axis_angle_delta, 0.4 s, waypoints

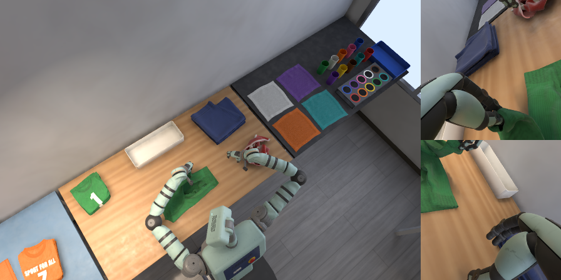R 528 -316 910, 0 0 -100, 90 44 0, 50, tips 13 8 104, 18 71 105, 4 71 105. L 619 -46 899, 0 0 -100, -53 85 0, 0, tips 11 -32 105, 18 -41 105, 3 -41 105. Base. Camera 141 229 2662, 30 -26 -92, -55 -83 5

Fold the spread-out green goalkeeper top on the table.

right position: 0.0 0.0 0.0; rotation: -0.05 -0.05 1.00 0.5; gripper: 5.0; thumb: 0.0 -0.1 0.0; index: 0.0 0.0 0.0; middle: 0.0 0.0 0.0
left position: -1.4 -2.1 -2.0; rotation: 0.27 0.07 -0.96 6.3; gripper: 0.0; thumb: 0.7 -3.9 -2.3; index: -0.4 2.6 -1.6; middle: 0.2 1.3 -0.8
base: 0.0 0.1 0.0
